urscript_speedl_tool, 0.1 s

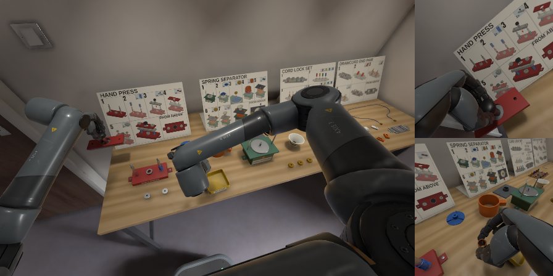R -69 535 333, -49 83 29, 68 15 72, 4, tips 16 31 123, 25 59 124, 6 45 63, -13 42 57. L -454 455 449, 1 100 1, 27 1 -96, 22, tips 17 -25 123, 25 -66 125, 6 -61 125, -14 -43 56. Base. Head -14 47. Camera 656, 0 73 68, 100 0 0

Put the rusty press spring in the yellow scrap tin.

speedl(in_tool([-0.173, 0.167, -0.077, -0.11, -0.07, 0.09]), a=5) # right
rq_move(255) # right
set_thumb([0.000, 0.000, 0.000]) # right
set_index([0.000, 0.000, 0.000]) # right
set_middle([0.000, 0.000, 0.000]) # right
set_ring([0.000, 0.000, 0.000]) # right
speedl(in_tool([0.000, 0.000, 0.000, 0.00, 0.00, 0.00]), a=5) # left
rq_move(237) # left
set_thumb([0.000, 0.000, 0.000]) # left
set_index([0.000, 0.000, 0.000]) # left
set_middle([0.000, 0.000, 0.000]) # left
set_ring([0.000, 0.000, 0.000]) # left
set_base([0.000, 0.000, 0.00])
set_head([0.00, 0.00])
